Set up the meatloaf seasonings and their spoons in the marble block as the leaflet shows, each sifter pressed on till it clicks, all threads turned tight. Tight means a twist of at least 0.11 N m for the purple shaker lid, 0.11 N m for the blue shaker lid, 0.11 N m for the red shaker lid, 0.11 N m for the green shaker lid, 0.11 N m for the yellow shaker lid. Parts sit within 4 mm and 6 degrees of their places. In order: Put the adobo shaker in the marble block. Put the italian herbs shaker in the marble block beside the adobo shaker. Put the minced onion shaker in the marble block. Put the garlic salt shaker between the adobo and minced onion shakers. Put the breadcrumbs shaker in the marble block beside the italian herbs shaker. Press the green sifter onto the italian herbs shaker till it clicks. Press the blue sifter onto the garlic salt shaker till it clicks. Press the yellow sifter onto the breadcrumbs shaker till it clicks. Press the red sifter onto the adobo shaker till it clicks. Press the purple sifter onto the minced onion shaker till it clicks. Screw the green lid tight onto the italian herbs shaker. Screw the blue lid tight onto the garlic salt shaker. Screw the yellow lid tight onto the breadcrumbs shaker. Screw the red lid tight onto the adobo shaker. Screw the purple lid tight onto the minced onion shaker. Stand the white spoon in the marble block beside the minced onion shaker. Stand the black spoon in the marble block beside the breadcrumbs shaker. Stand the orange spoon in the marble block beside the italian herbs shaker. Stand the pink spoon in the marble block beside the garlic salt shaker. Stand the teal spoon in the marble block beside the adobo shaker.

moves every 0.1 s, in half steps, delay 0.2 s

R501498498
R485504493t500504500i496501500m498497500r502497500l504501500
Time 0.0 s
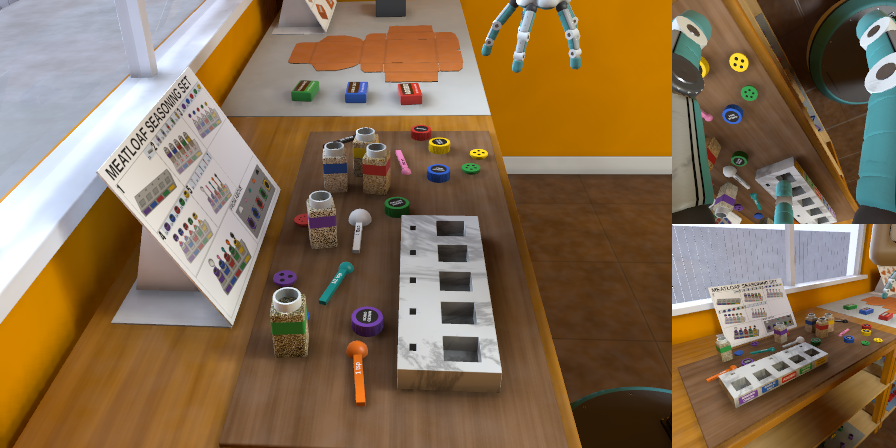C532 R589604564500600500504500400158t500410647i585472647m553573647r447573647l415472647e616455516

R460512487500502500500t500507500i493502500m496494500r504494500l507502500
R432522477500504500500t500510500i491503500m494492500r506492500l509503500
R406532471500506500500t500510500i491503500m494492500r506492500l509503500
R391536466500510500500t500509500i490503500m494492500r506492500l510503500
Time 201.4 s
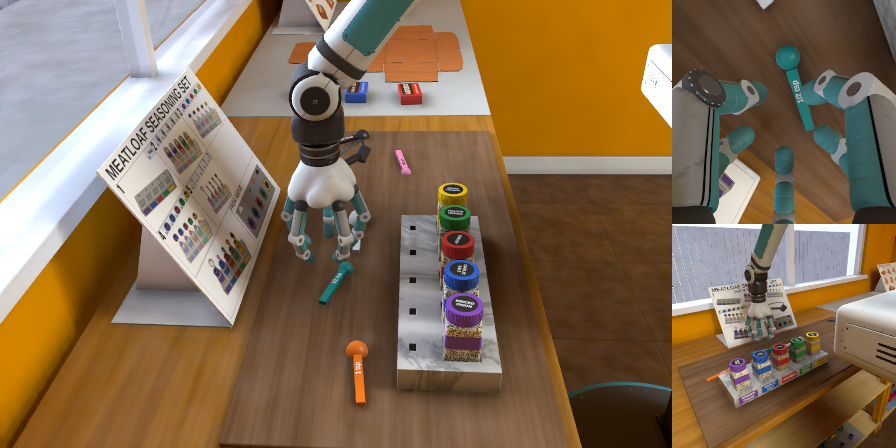C532 R489646468500600500491500400056t500464647i534489647m521529646r479529647l466489646e562511470

B500499500
B498491500
B495479499
B492465499
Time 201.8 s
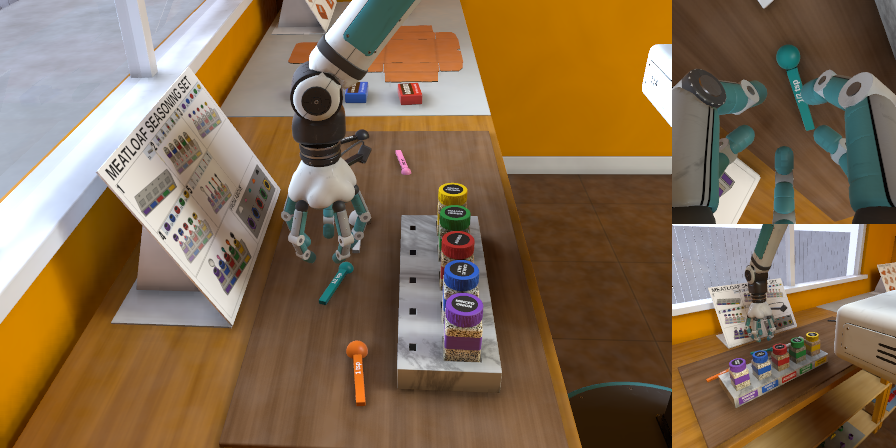C532 R489646468500600500491500400056t500464647i534489647m521529646r479529647l466489646e562511471

B490454499
B489446499
R502498501 B488444499
B488446499
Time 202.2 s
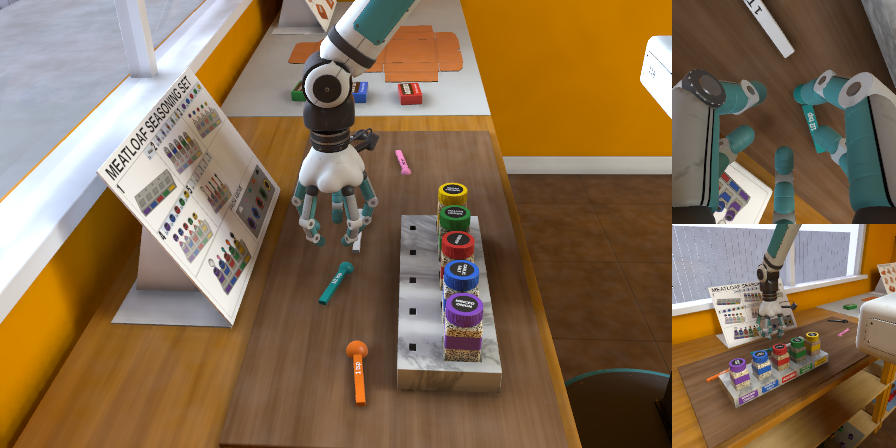C532 R494645485500600500491500400056t500464647i534489647m521529646r479529647l466489646e568511490

B489451499
B491459500
B494471500
B497485499
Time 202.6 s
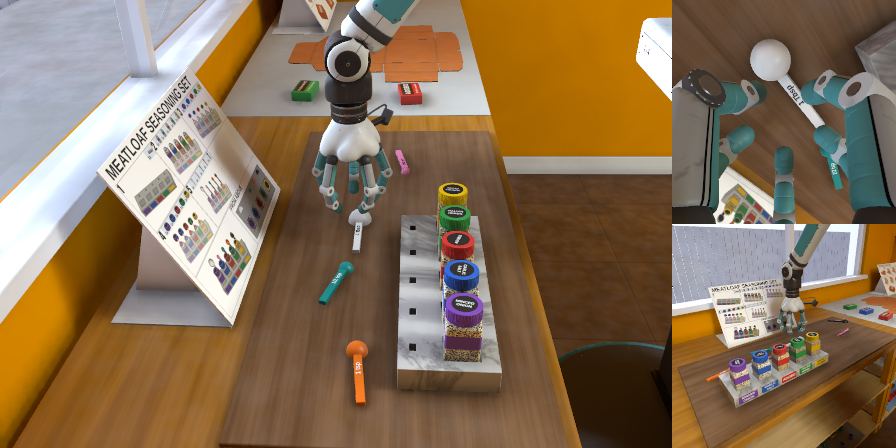C532 R501645508500600500490500400056t500464647i534489647m521529646r479529647l466489646e574511511

hold
hold
hold
hold
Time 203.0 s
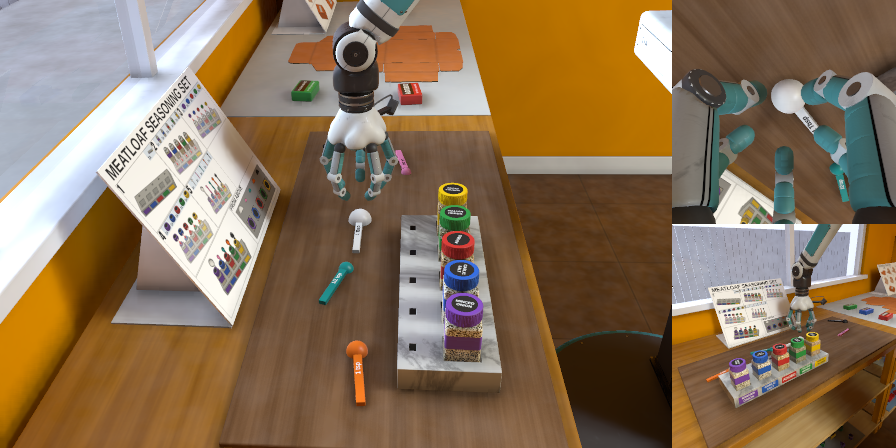C532 R503646514500600500490500400056t500464647i534489647m521529646r479529647l466489646e575511515

hold
hold
hold
R502502501
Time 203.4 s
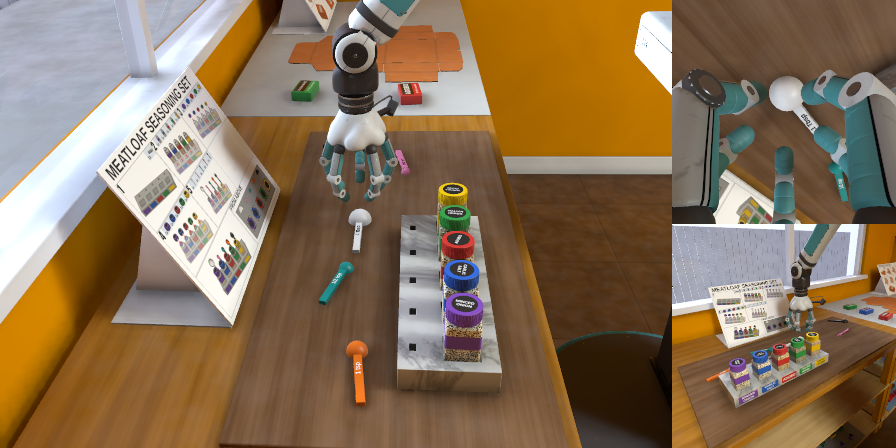C532 R503645514500600500490500400056t500464647i534489647m521529646r479529647l466489646e576511515

R503518499
R503536497500498500500
R502548494
R502550494
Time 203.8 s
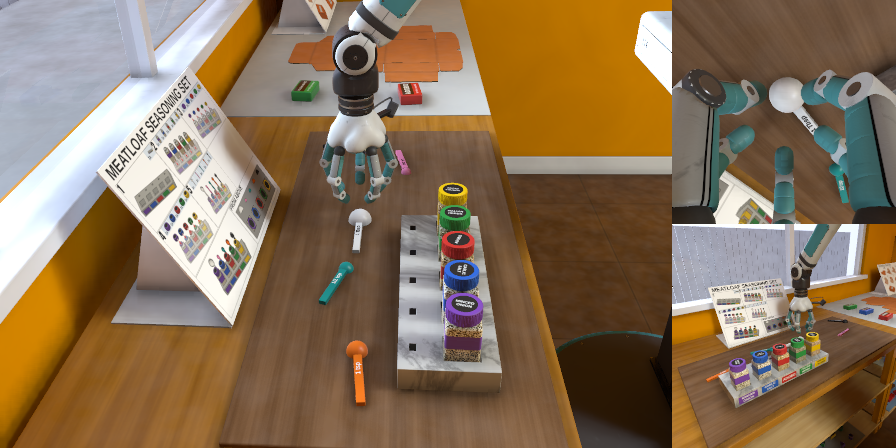C532 R503648513500600500490500400056t500464647i534489647m521529646r479529647l466489646e574514515

R503544497
R502532501
R502516501
hold
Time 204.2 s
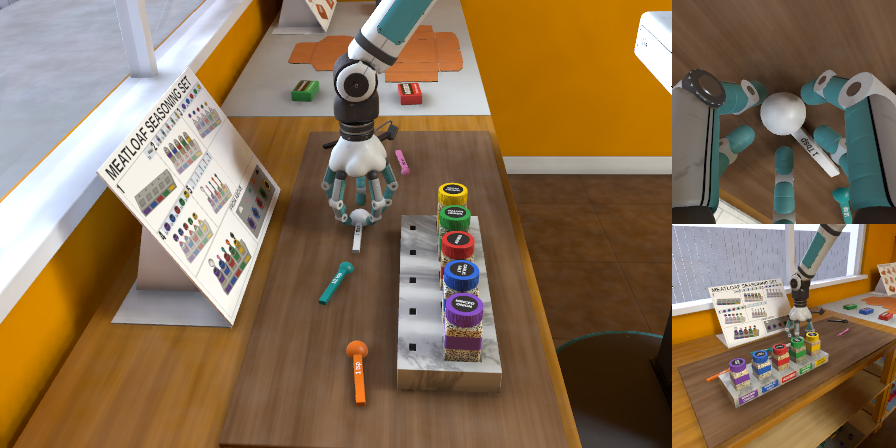C532 R503659512500600500491500400056t500464647i534489647m521529646r479529647l466489646e571521514

Ri501500500
R504502501500498500500
hold
hold
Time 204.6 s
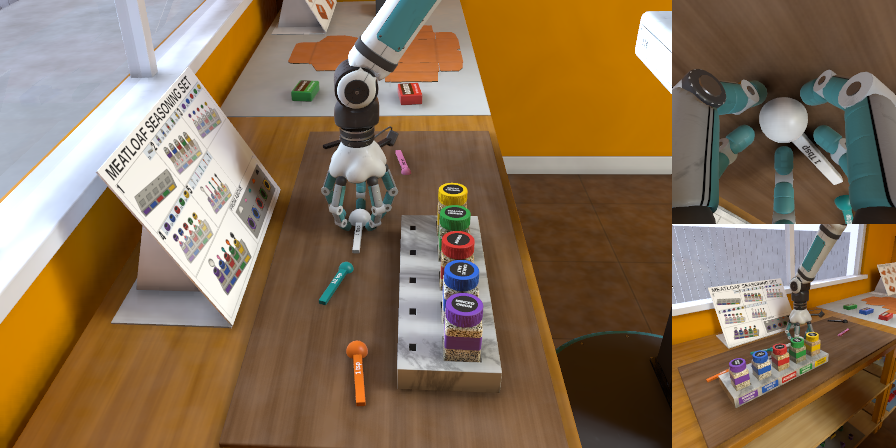C532 R503660512500600500491500400055t500464646i534489646m521529646r479529646l466489646e571521514

Rt500501500i499500500m500499500r501499500
Rt500505500i496501500m498496500r503496500l504501500
Rt500508500i492503500m495494500r505493500l507503500
Rt500511500i490503500m494491500r507491500l510503500
Rt500506498i492503497m495494497r505493497l507503497
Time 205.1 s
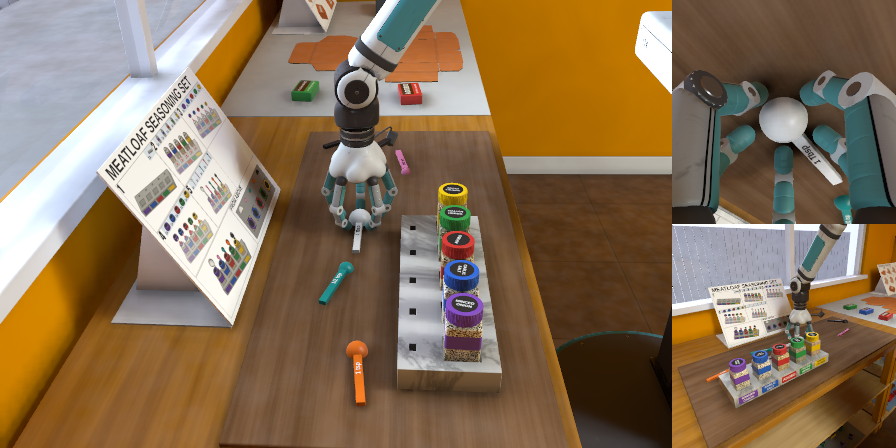C532 R503660512500600500492500400048t500468647i531490646m519526646r481526646l469490646e571521514

Rt500516493i478507489m486481489r514481489l522507489
Rt500525485i468511478m480472478r520472478l532511478
R502492501t500519490i477508486m486479486r515480485l523507487
R502482501t500517491i478507487m486480487r514481486l521507488
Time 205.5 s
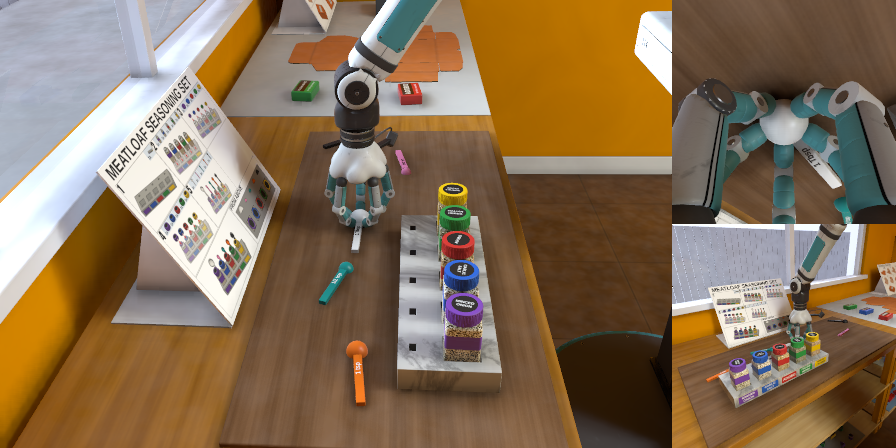C532 R503660512500600500492500400030t500477645i521493644m513519644r487518644l479493643e571521514

R504462499500502500500t500512494i483505491m489485490r510486491l515506492
R506440494500506500500i483505491l514506492
R513416475500516500500t500512494i482506490m489484490r510486491l515506491
R524406453500530500500i481506489m489484489r510485490l516507490
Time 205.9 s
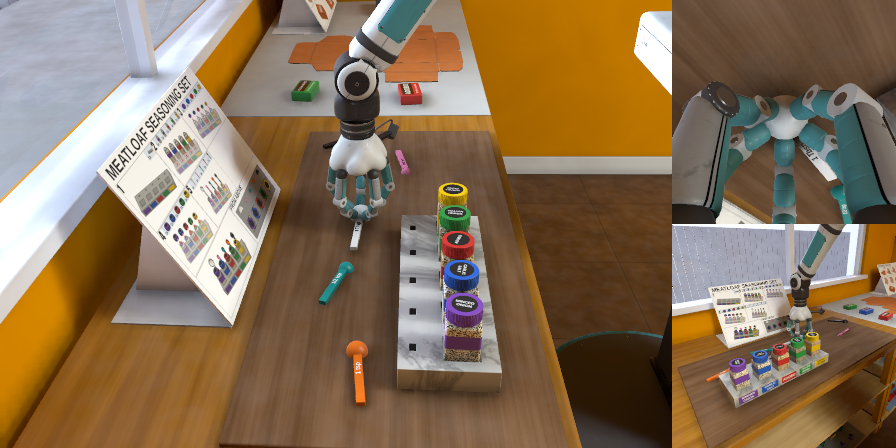C532 R503652511500600500490500401024t500479644i520494644m512517644r489516643l482493643e573515514

R537414426500540500500t500514493i480506488m488483488r511484489l517507489
R547434404500544500500t500514492r511484488l518507489
R553454393499548497500t500512493i481506489m489484489r510485489l516506490
R555466388499552497500t500511494i483505490m490485490r509487490l514506491
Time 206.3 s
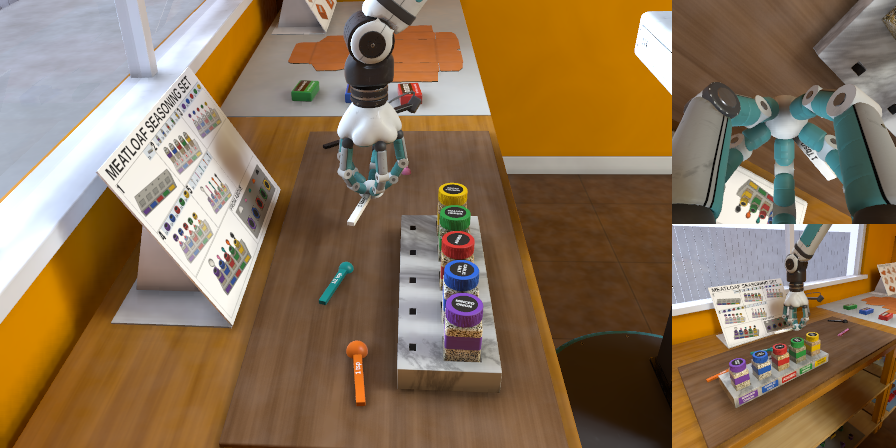C532 R510635495499600500463500407024t500480644i520494644m512517644r489515643l482493643e583501506

R555472386498554499500t500510495i484505491m491486491r509488491l513505492
R555474386500556500500m491487491r508488492
R555474386498558499500t500509495i485504492l512505493
R555474386498558499500m492488492r507489493l511504494
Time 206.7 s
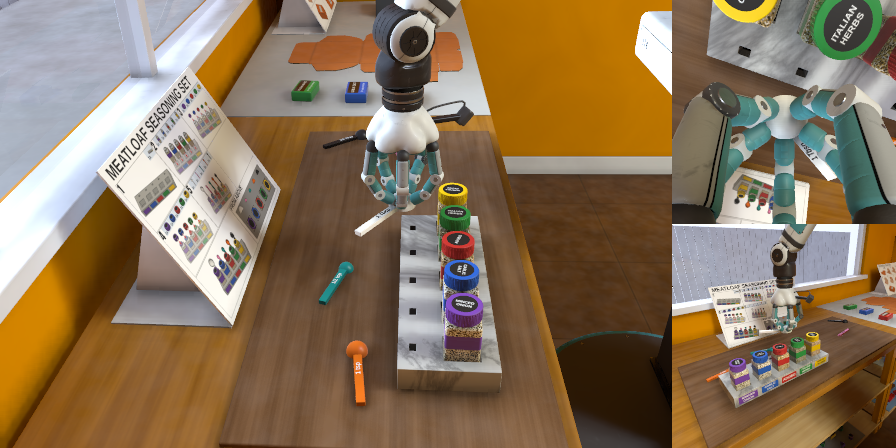C532 R522628470500600501429500430024t500479644i520494644m512517644r489516643l482493643e591495495

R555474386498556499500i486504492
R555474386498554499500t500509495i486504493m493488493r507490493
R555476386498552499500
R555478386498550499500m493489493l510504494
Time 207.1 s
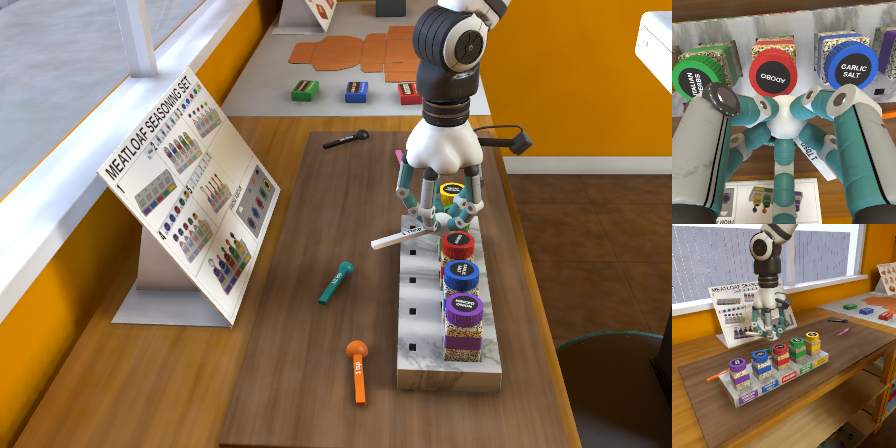C532 R534623444500600500406500466024t500479644i520494644m512517644r489515643l482493643e599492484

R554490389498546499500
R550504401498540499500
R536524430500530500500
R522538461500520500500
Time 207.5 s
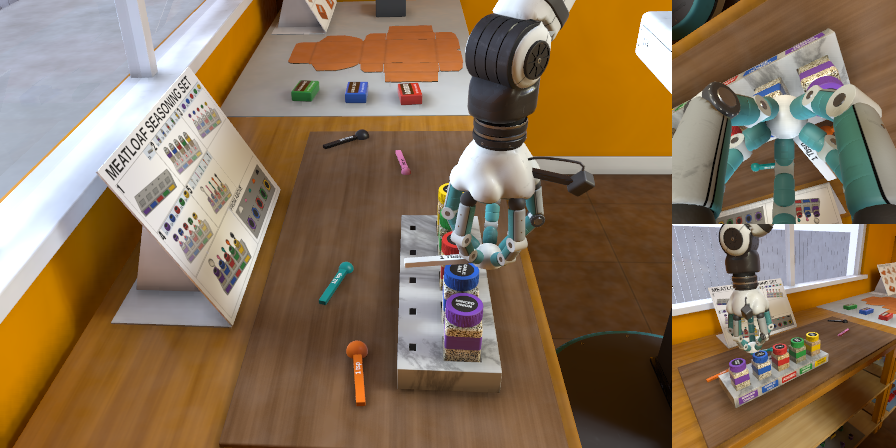C532 R545621419500600500400500500024t500479644i520494644m512517644r489515643l482493643e604495473

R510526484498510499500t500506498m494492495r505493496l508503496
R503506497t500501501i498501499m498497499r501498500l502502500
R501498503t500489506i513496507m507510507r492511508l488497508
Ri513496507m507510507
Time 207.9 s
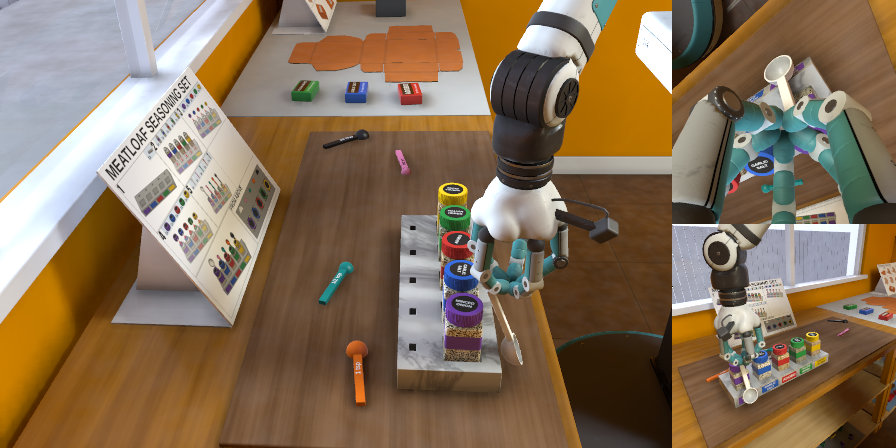C532 R548627413500600501400500509007t500487641i510496639m507509640r494508639l490496639e604499469

hold
hold
hold
Rl499500500
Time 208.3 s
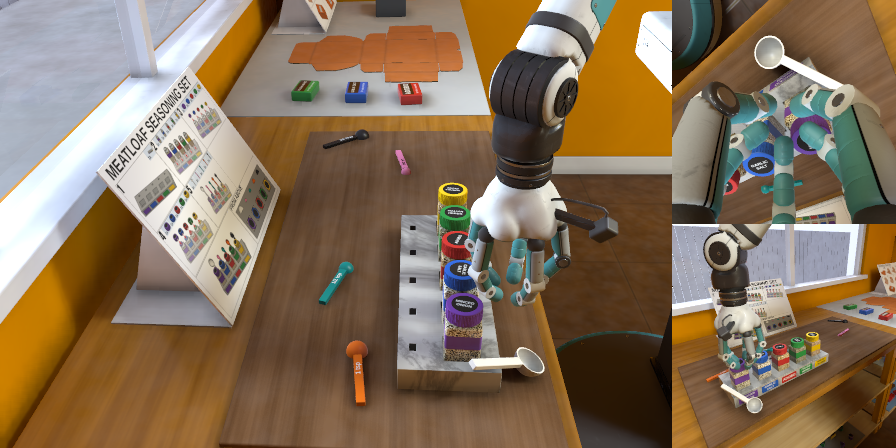C532 R548627413500600500400500509030t500476646i522493646m513518646r487518646l479493646e603499469

hold
hold
hold
hold
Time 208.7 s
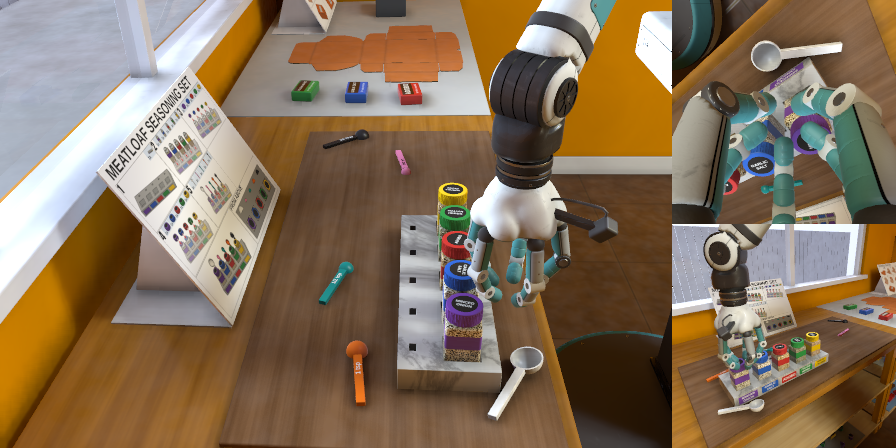C532 R547627414500600500400500509031t500476646i522492646m514519646r486519646l478493647e603499469

hold
hold
hold
R521512505500474500500t500498500i502500500m502502500r498502500l498499500
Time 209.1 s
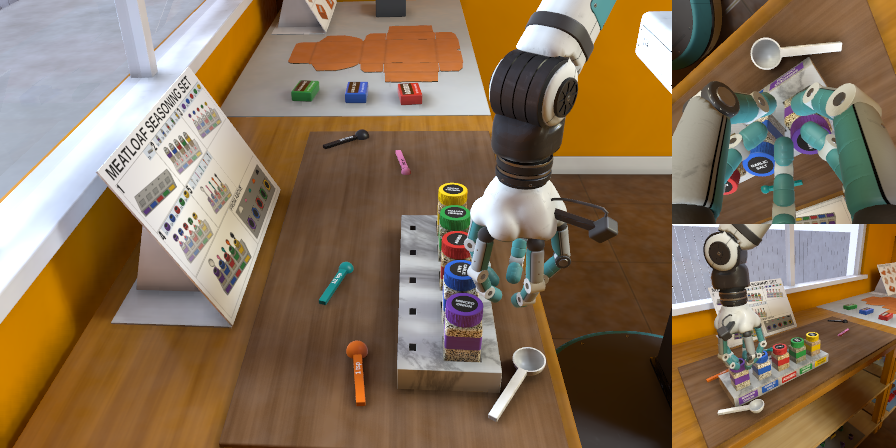C532 R547627414500600500400500509031t500476646i522492646m514519646r486519646l478493647e603499469

R544526508500446500500t500495500i506499500m504505500r496505500l494498500
R552530509499430502500t500491500i509497500m505508500r495508500l491497500
R548528508499424502500t500492500m505507500r495507500l492497500
R546530509500424500500
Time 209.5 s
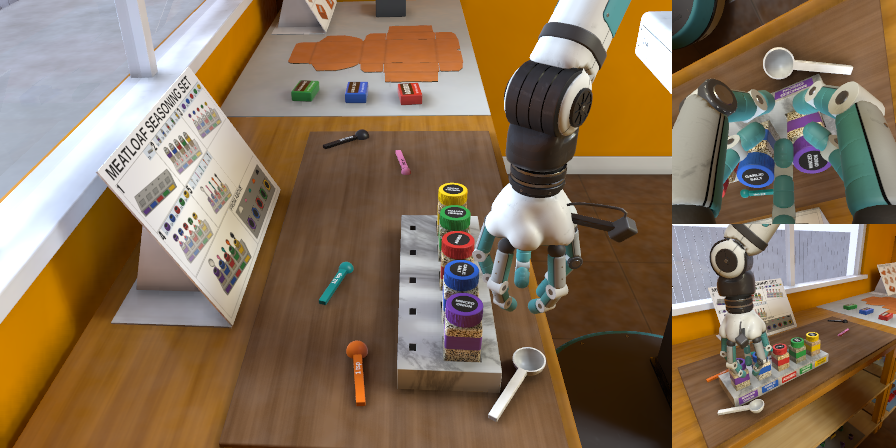C532 R555632414500600500403500475041t500471646i527491646m517523646r483523646l473491646e606498468

R546536509500426500500l497499500
R540546507500436500500i501500500
R530558506500450500500
R517566506500472500500
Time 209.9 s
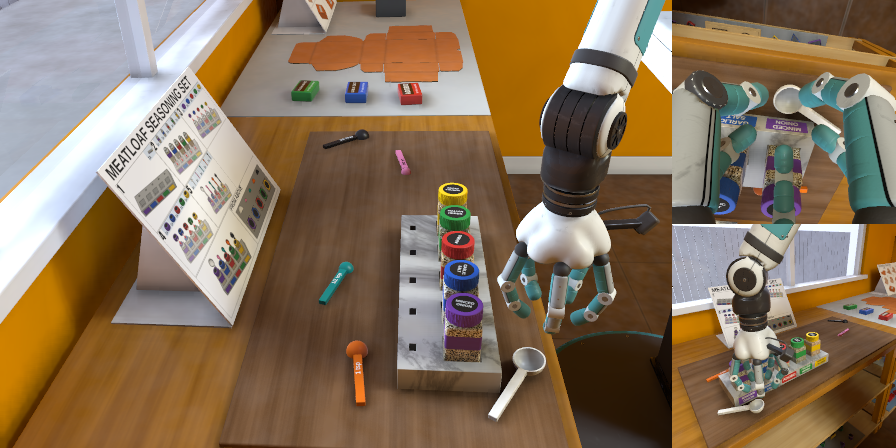C532 R564640416499600500430499428052t500466646i532490646m520527646r480527646l468489646e607499465

R506566502
R502558501
R503546503
R507522504
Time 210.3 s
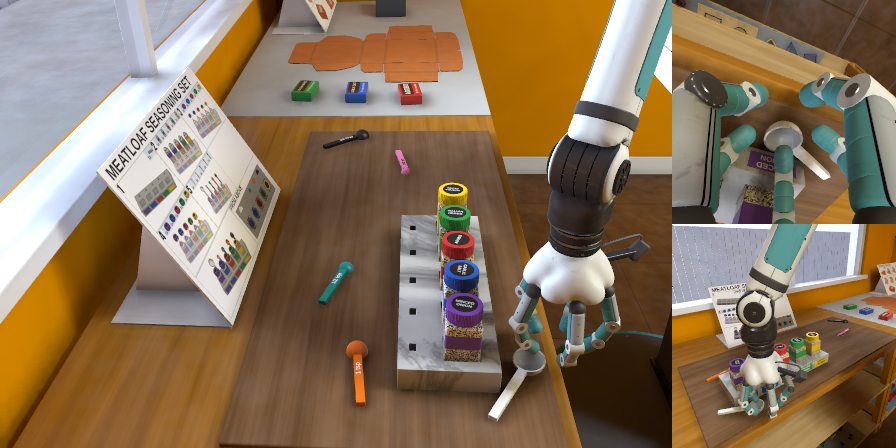C532 R566655416500600500440500420052t500466646i532490646m520527646r480527646l468489646e603508460

R513504506
R517498506
R517498506
R515498505
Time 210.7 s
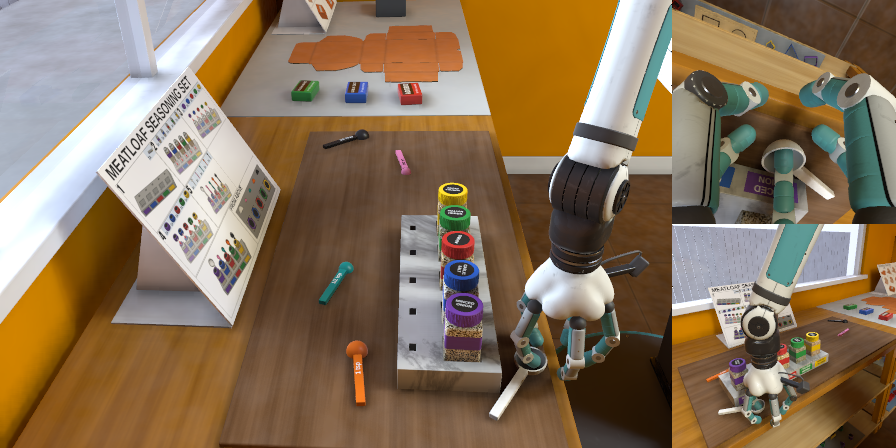C532 R568658417499600500440500420052t500466646i532490646m520527646r480527646l468489646e603509459

R515496505
hold
R503496503
R499484502
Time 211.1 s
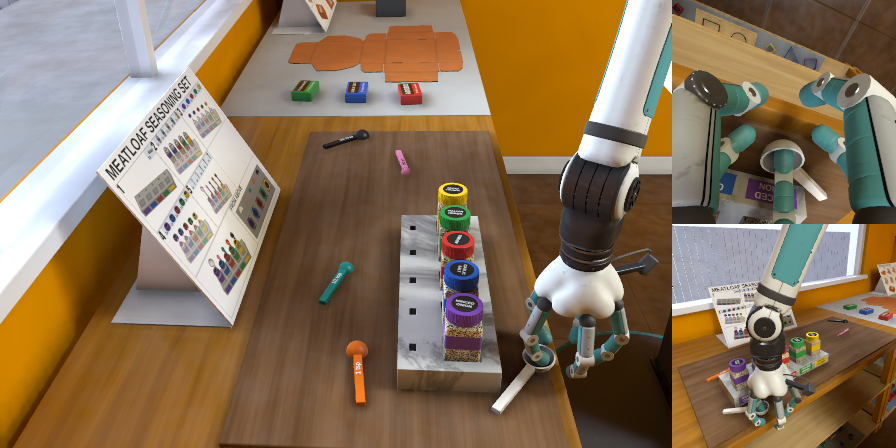C532 R570658417499600500439499420052t500466646i532490646m520527646r480527646l468489646e605508459

R496468501
R494460500
R490460499
R479472495
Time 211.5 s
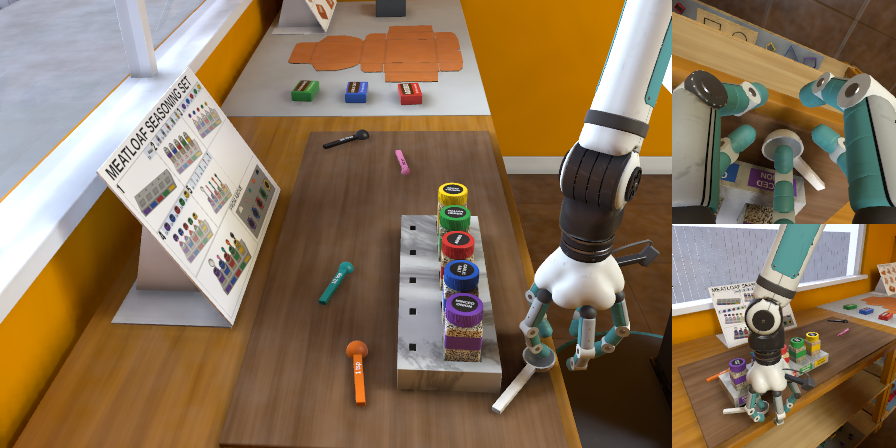C532 R569653417499600500440499420052t500466646i532490646m520527646r480527646l468489646e606505461

R468484489
R463492490
R465492490
R479494495
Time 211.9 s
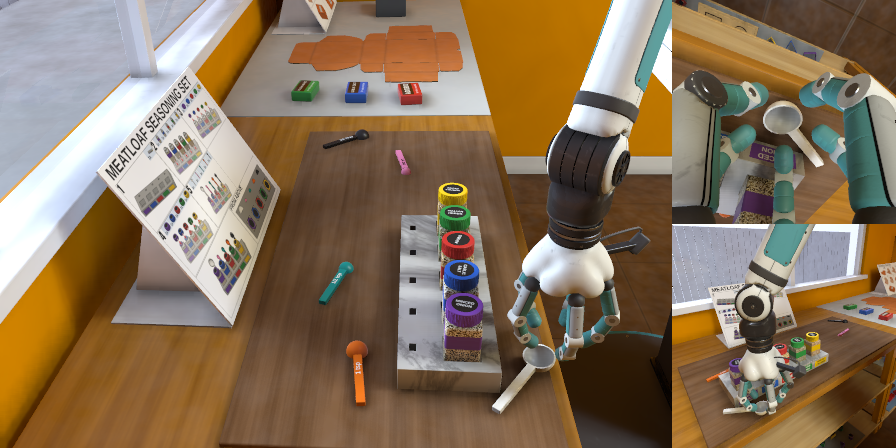C532 R563649415499600500439500420052t500466646i532490646m520527646r480527646l468489646e604505462

hold
hold
hold
hold
R506520502501504511500
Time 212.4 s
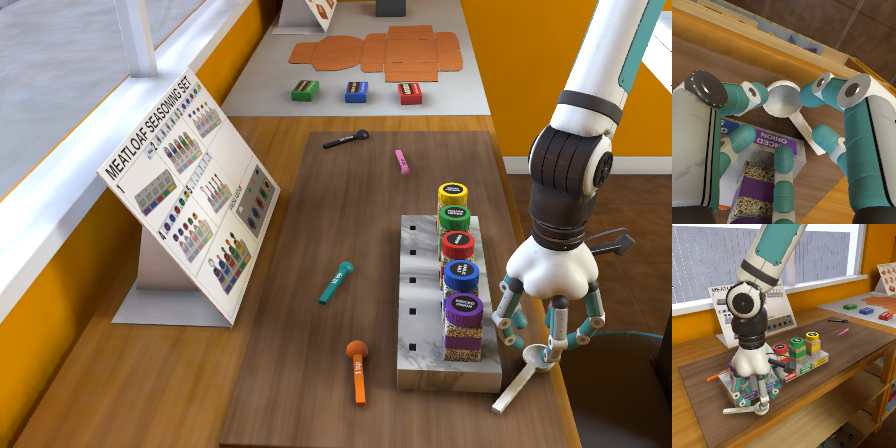C532 R560648414499600500439500420052t500466646i532490646m520527646r480527646l468489646e603506462

R511542504500506519500
R512546502500504513500
R506536500
R501520503
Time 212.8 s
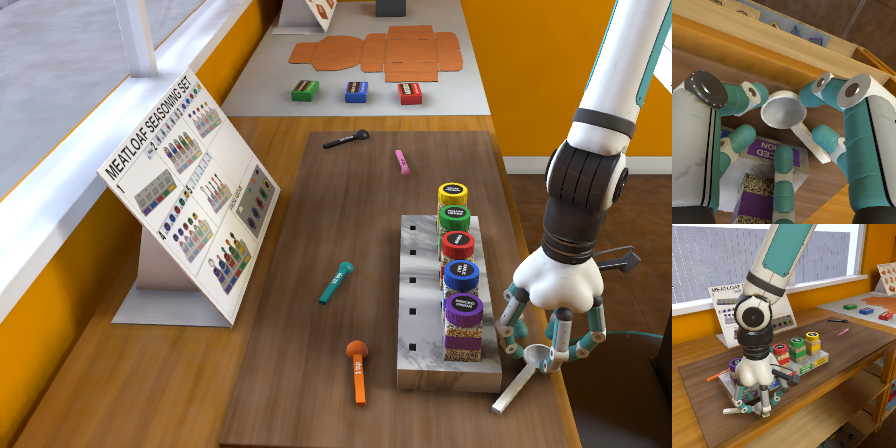C532 R561655415491600501437495422052t500466646i532490646m520527646r480527646l468489646e604509459

hold
hold
hold
R502498501
hold
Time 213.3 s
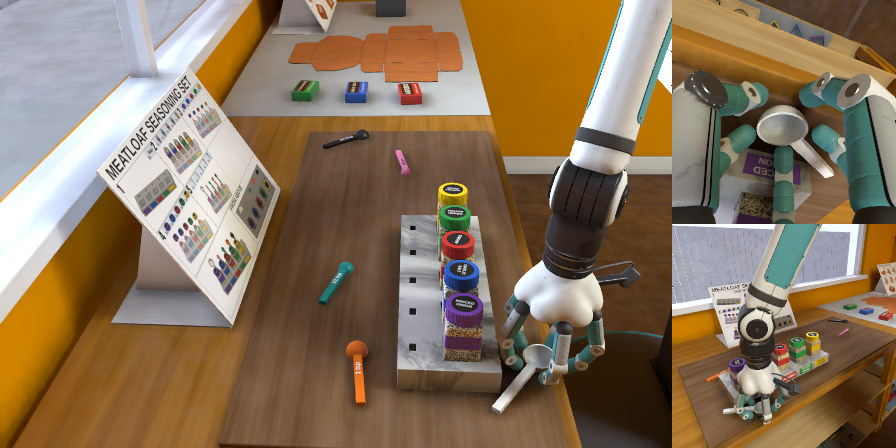C532 R561658415491600501437495422052t500466646i532490646m520527646r480527646l468489646e603511458

Rt500503500i497501500m498498500r502498500l503501500
Rt500506500i494502500m496495500r504495500l506502500
Rt500509500i491503500m494492500r506492500l509503500
Rt500502499i497501499m498497499r502497499l503501499
Rt500505498i492502497m495493497r505493497l508503497
Rt500502500i499500500m499499500r501498500l502501500
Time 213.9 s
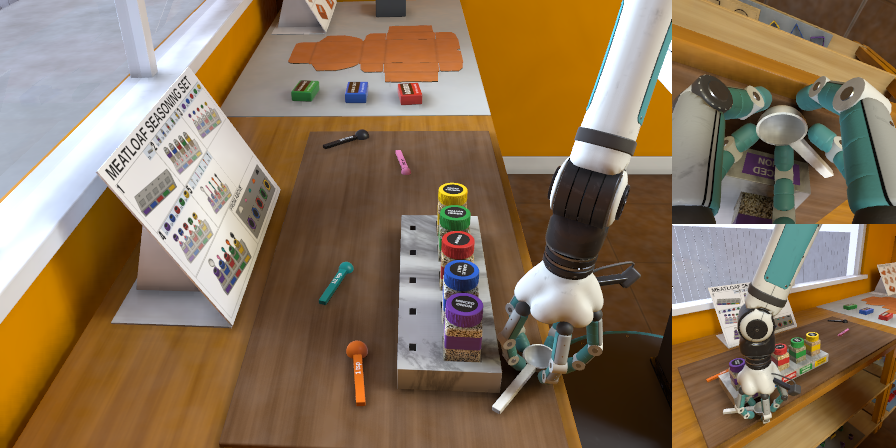C532 R561658415491600501437495422038t500473646i526492646m516522647r484522647l474491647e603511458

Ri498501501m498498501r502498501l502501501
Rt500499500i499500500m499499500r501499500l501500500
Rt500503498i494502497m496494496r504494496l506502496
Rt500507496i491503495m494491494r506491494l510503494
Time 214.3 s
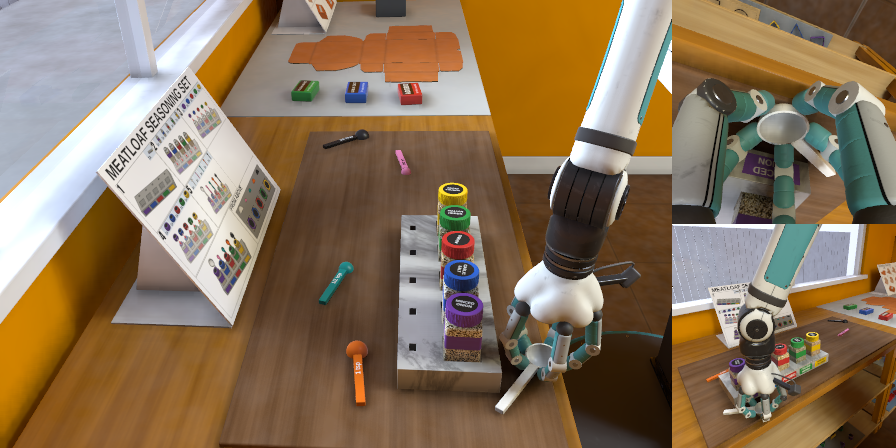C532 R561658415491600501437495422036t500474647i524492646m515521647r485521647l476492647e603511458

R504488501
R504472501m496494497r504494497l508503497
R504458501
R504448501
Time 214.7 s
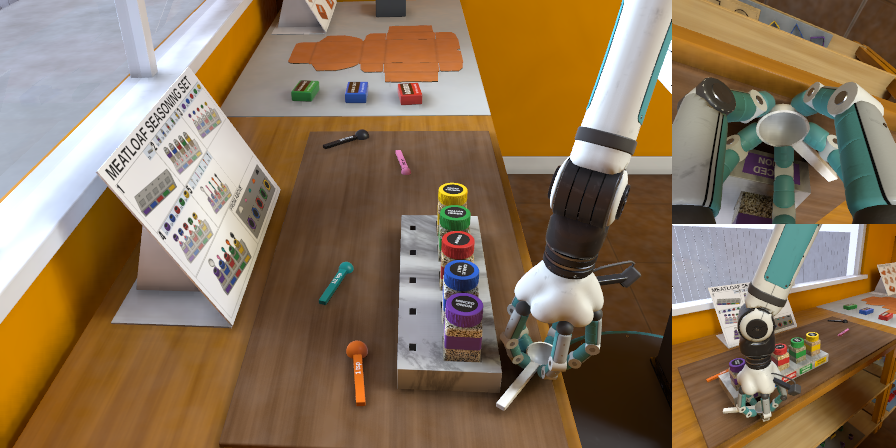C532 R561657414491600501437495422032t500475645i522492645m514519645r487519645l478492645e604509459

R504444501501500498500
R504444501500500494500
R503446503499500491500
R501446503499500491500
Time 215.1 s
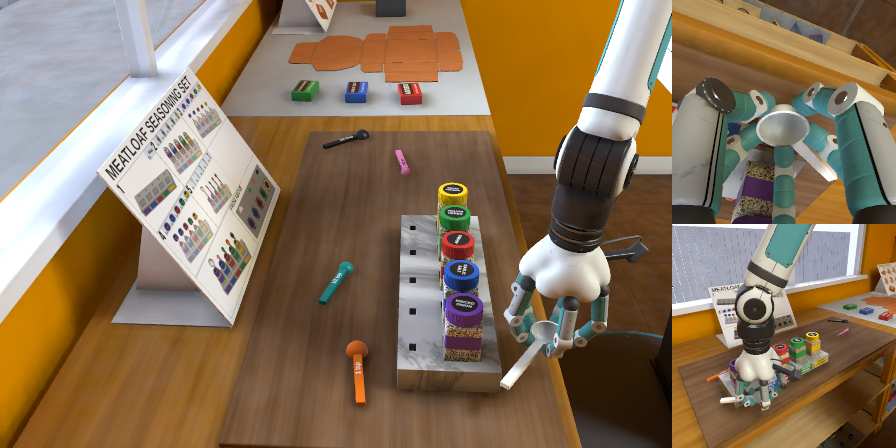C532 R562646414492600501437495422032t500475645i522493645m514519645r487519645l477492645e607501463

R499446502501500492500
R500448500500500494500
R502462501499500496500
R503482503
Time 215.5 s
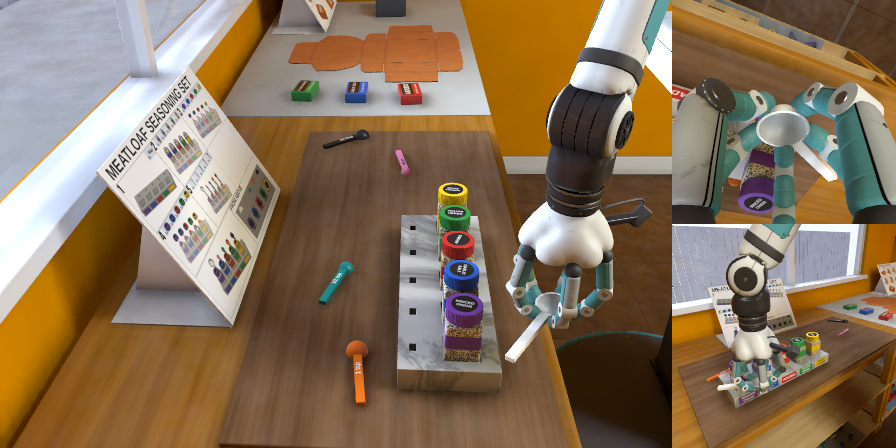C532 R562634415498600500437499422032t500475645i522493645m514519645r486519645l477492645e609496467

R501494503
hold
Ri493502497l508503496
R493488502
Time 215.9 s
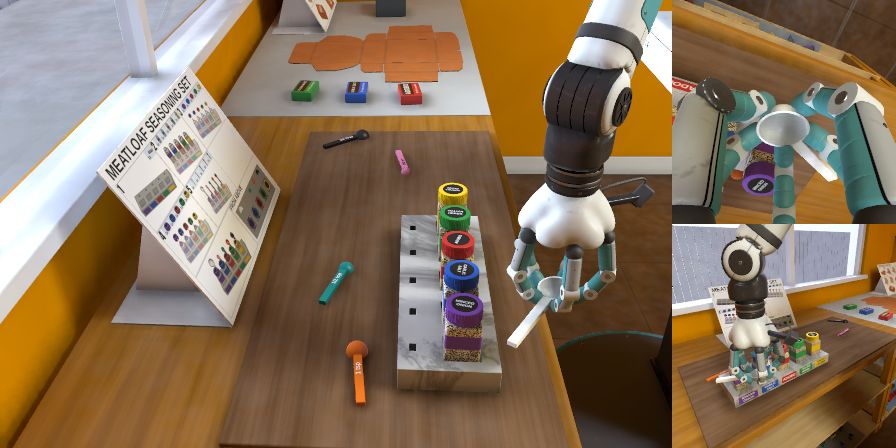C532 R562631415500600500437500422032t500475645i522493645m514519645r486519645l477492645e609495468

R476468502
R457460502496514494500
R439470505485540487500
R430486506479556480500
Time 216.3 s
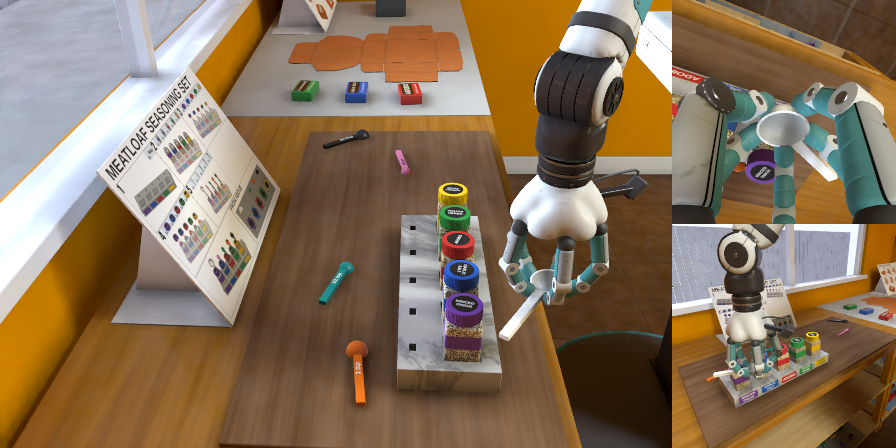C532 R556626415501600499434500425032t500475645i522493645m514519645r487519645l478492645e608494470

R432494507479562476500
R437496504477562473500
R443498506475560473500m497493496r503493496
R445498507474560470500
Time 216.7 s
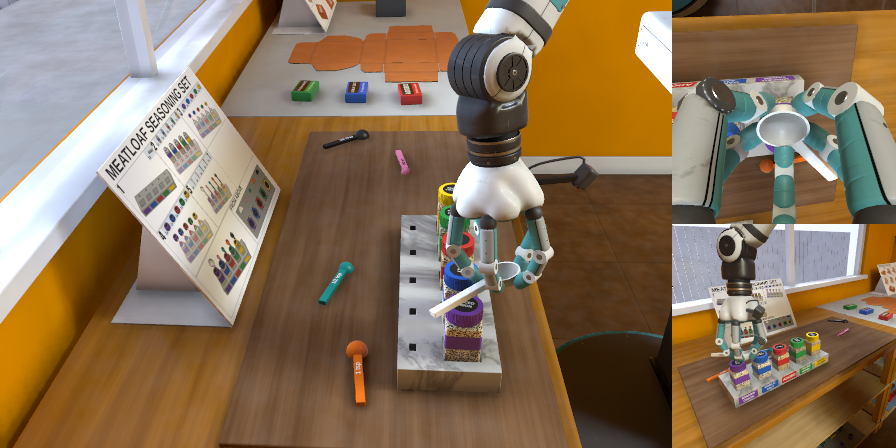C532 R542624415514597479408505461032t500475645i522493645m514519645r487519645l478492645e597499476

R445498507475558468500
R447500506473556468500
R449500506471556467500
R449500506469554466500
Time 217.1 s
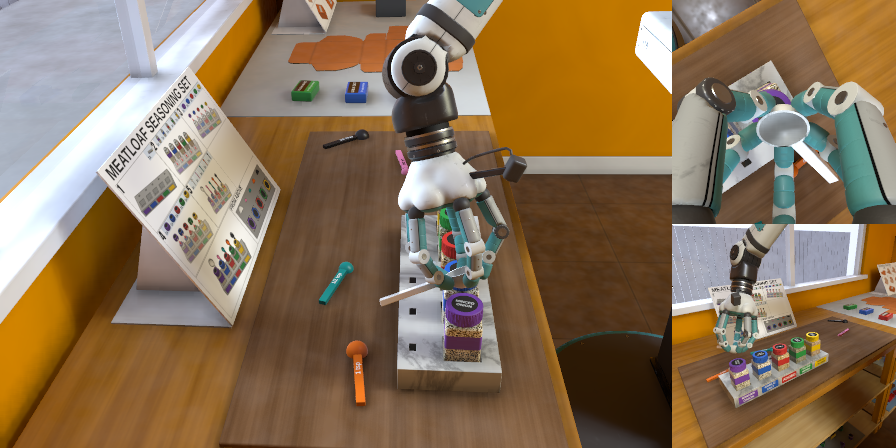C532 R529624415521586453403525502031t500475645i522492645m514518644r487518644l478492645e587506482

R451500507468554464500i493501497m497494497r502494497
R451502507468552464500
R449502506466552463500
R449502506463550465500
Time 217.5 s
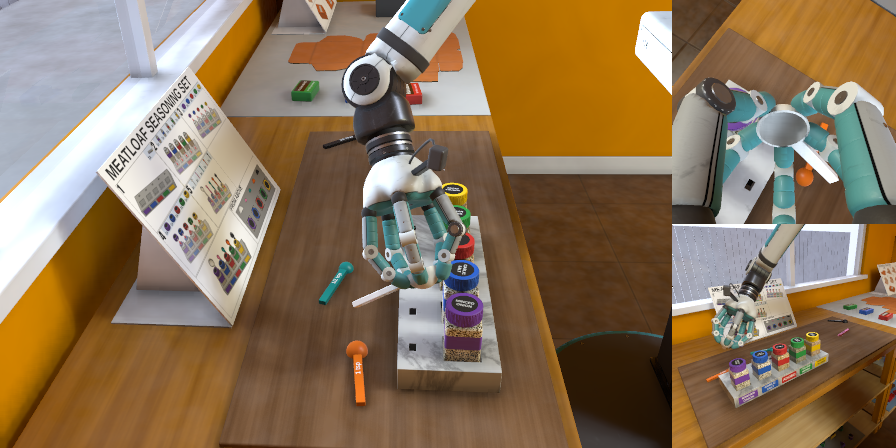C532 R518624416517566427421553530032t500475645i522492645m514518644r487518644l478492645e579514489

R447500506463548465500
R448502504461548464500
R444502504459548465500
R440502503456548466500
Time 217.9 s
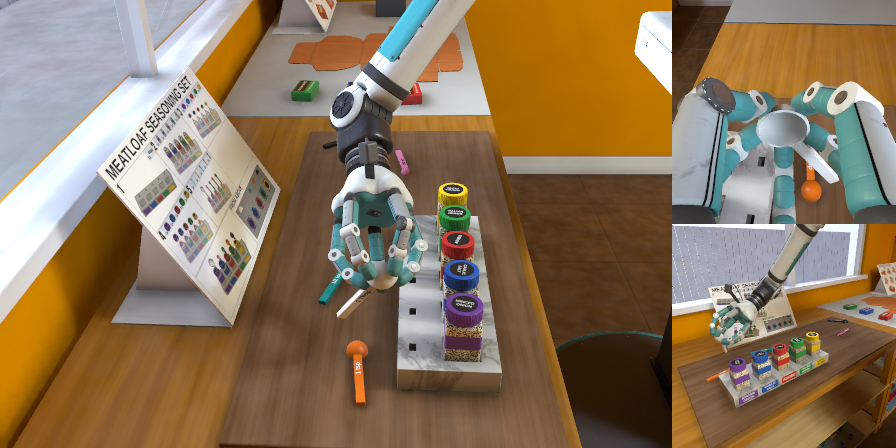C532 R505624416501540408453581535032t500475645i522492645m514518644r487518644l478492645e572525493

R435502504456548468500
R430504502452546473500
R422508501448544478500i493502497r502494498l508502496
R424516500456536485500
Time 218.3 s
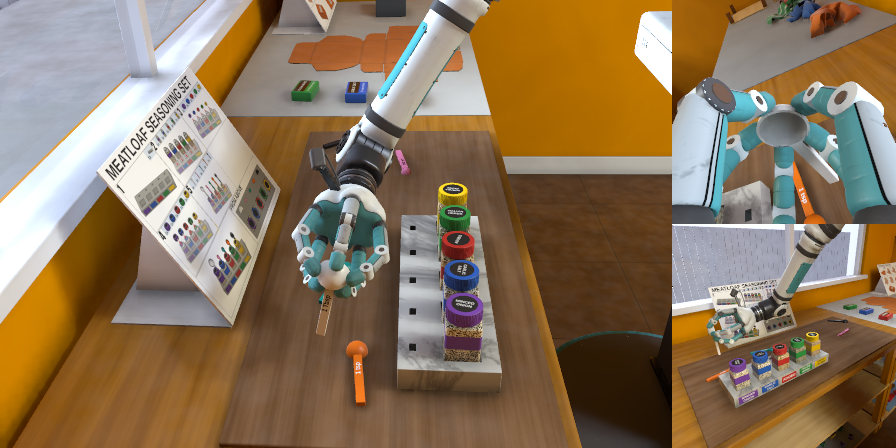C532 R489624416474511404484598515032t500475645i522492645m514518644r487518644l478492645e568538494

R439524501472522495500
R462526500485512499500
R485524499
R500520500
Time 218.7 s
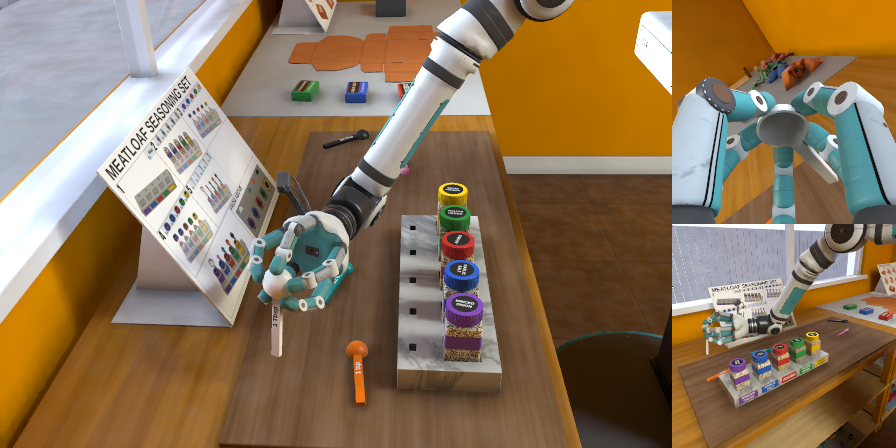C532 R474628417457491410492600494031t500475645i522492645m514518644r486518644l478492645e567558492

R504520499
R504522499
R504520499
R504520501
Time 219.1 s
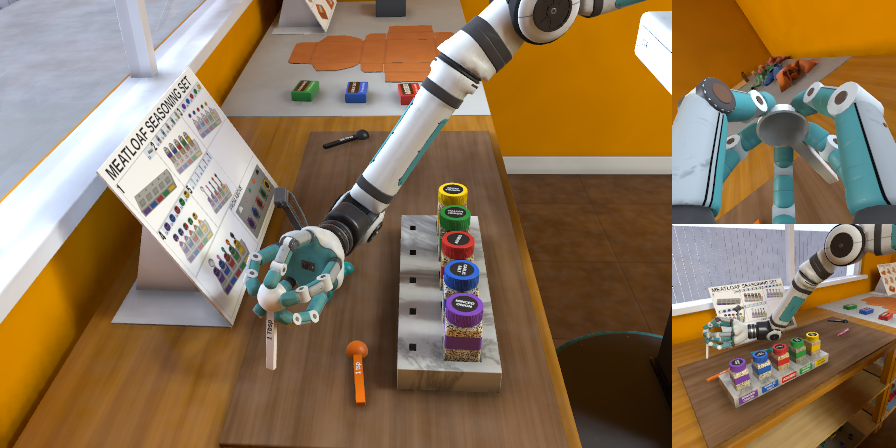C532 R474633417456491410492599494031t500475645i522492645m514518644r486518644l478492645e567564492

R502518501499500502500
R501514503
hold
R504498501
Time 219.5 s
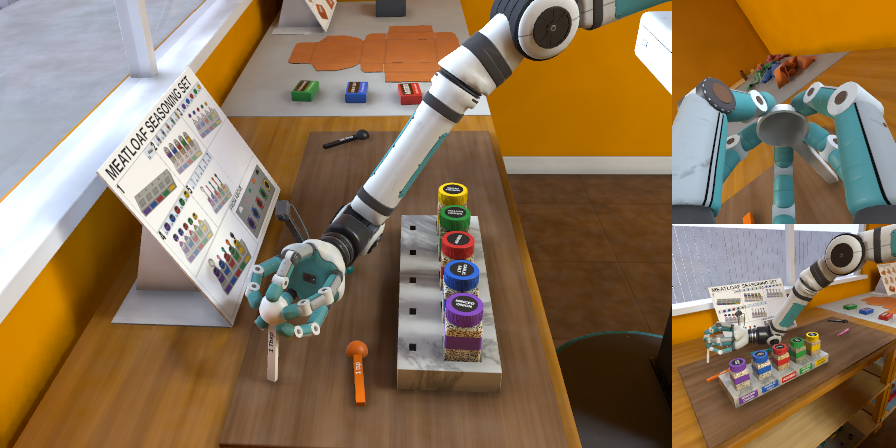C532 R474638417456490410491599494031t500475645i522492645m514518644r486518644l478492645e568569492

R504498501
hold
Rt500507497m498494498r503495498
hold
R504498501
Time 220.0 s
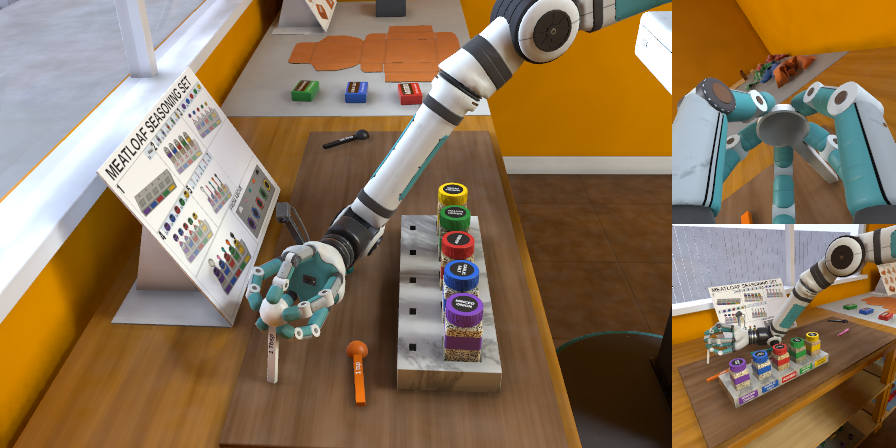C532 R474638417456490411491599494031t500475645i523492645m514518645r487518645l478492644e568569492

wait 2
Rt500505498i494501498m498496498r502497499l506501498
Rt500502499i498500499m499499499r501499499l502500499
Rt500499500i501500500m500501500r499500500l499500500
Rr499501500
Rt500499500m501501500l499500500
Ri501500500r499501500
Rt500497500i503499500m502502500r498503500l497499500
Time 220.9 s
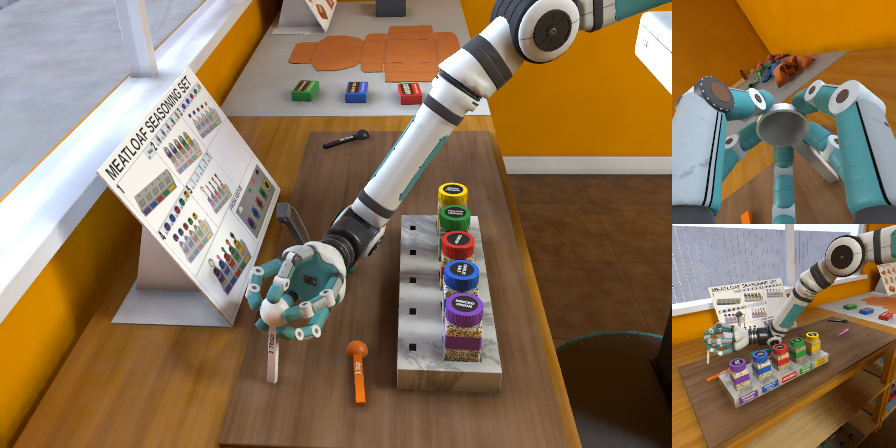C532 R474638417456490411491599494035t500472646i524491645m515520645r486519645l476491645e568569492

Rt500492500i509498500m505507501r495507501l493498501
Rt500489500i512497500m507510501r492511501l488497501
Rt500488501i513496501m508512501r491512501l486496501
Rt500488501i513496501m508512501r492512501l486496501
Rt500488501i512496501m508512501r492511501l487496501
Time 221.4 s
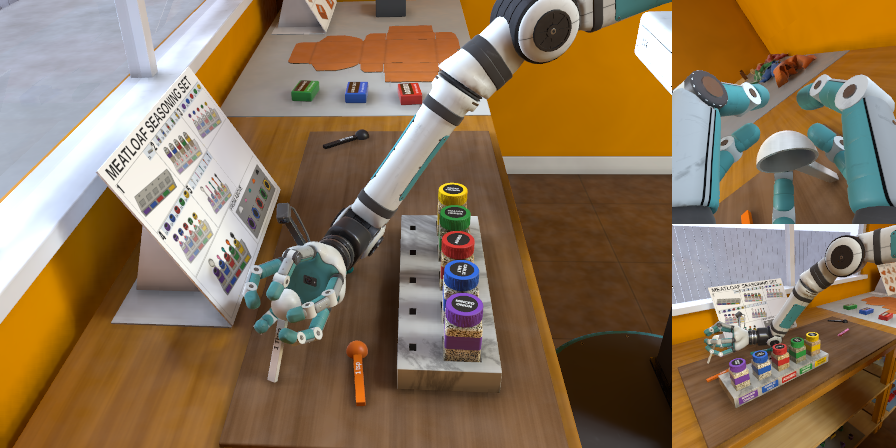C532 R474638417456491411491599494053t500463646i533489645m520527646r480527646l468489646e568569492

Rt500492500
hold
hold
Rr499501500
